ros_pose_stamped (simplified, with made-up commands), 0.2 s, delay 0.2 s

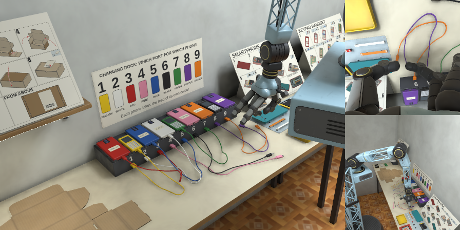R 463 -431 94, 13 0 -99, 48 88 6, 12, tips 0 -19 158, 30 124 157, 0 17 160, -30 125 156. Base. Camera 17 808 822, 52 -71 -48, -83 -55 -8
pose: {position: {x: 0.4632, y: -0.4311, z: 0.0940}, orientation: {x: 0.247, y: 0.967, z: 0.015, w: 0.061}}
gripper: {position: 0.0117}
thumb: {thumb_x: 0.0000, thumb_y: -0.0185, thumb_z: 0.1580}
index: {index_x: 0.0303, index_y: 0.1244, index_z: 0.1570}
middle: {middle_x: 0.0000, middle_y: 0.0165, middle_z: 0.1603}
ring: {ring_x: -0.0303, ring_y: 0.1252, ring_z: 0.1564}
base: {forward: 0.0000, left: 0.0000, turn_left: 0.000}

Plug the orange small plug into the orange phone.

pose: {position: {x: 0.4457, y: -0.4416, z: 0.0580}, orientation: {x: 0.255, y: 0.965, z: 0.010, w: 0.058}}
gripper: {position: 0.0113}
thumb: {thumb_x: 0.0000, thumb_y: -0.0184, thumb_z: 0.1581}
index: {index_x: 0.0303, index_y: 0.1245, index_z: 0.1569}
middle: {middle_x: 0.0000, middle_y: 0.0162, middle_z: 0.1601}
ring: {ring_x: -0.0303, ring_y: 0.1255, ring_z: 0.1561}
base: {forward: 0.0001, left: 0.0000, turn_left: 0.000}
